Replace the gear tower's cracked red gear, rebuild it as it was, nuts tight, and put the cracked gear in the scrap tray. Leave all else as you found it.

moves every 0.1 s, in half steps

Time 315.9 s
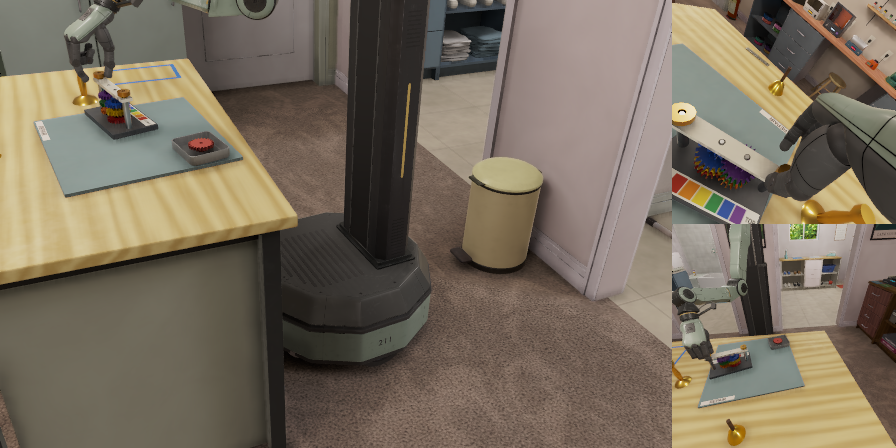C531 R349633652504600494420500439021t521527649i520582650m508552590r487549580e452588674

R543500541t502509499
R529500540t499501500
R497498519t497497501
R480502518t497495501
R478502528i499496499
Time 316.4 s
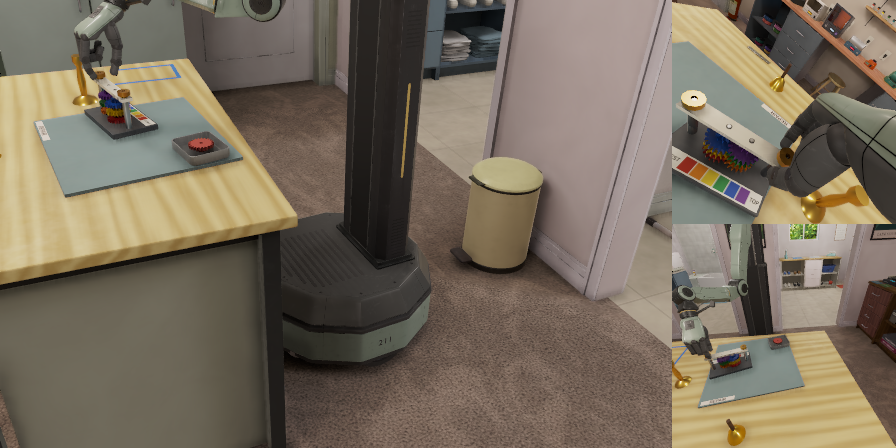C531 R352633659504600494421499439019t521532649i520586651m508552590r487549580e455589676

R489500540t499498500i500495499
R496500534i500493499
R471500493i500491499
R444500457i500491499
R465500459i500498500
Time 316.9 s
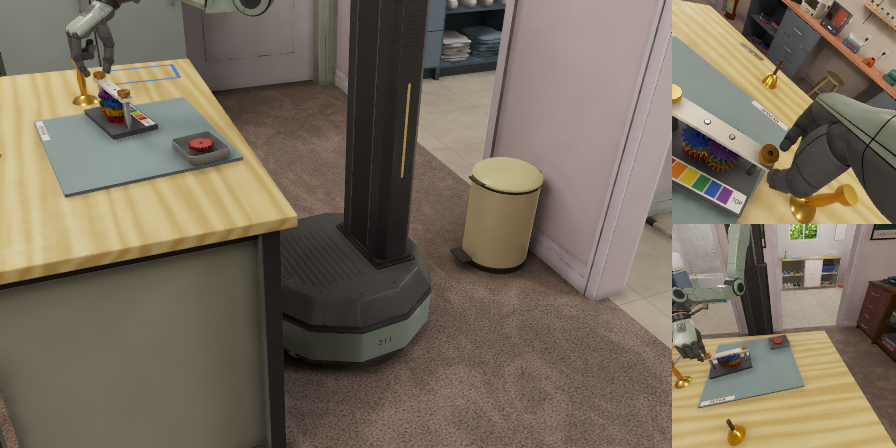C531 R345633661504600494420500440017t520530649i520580650m508552590r487549580e448586677

R505500478i500502500
R526500479t503505499
R530500470t506505500
R518502458t508507500
R507502463t509510499
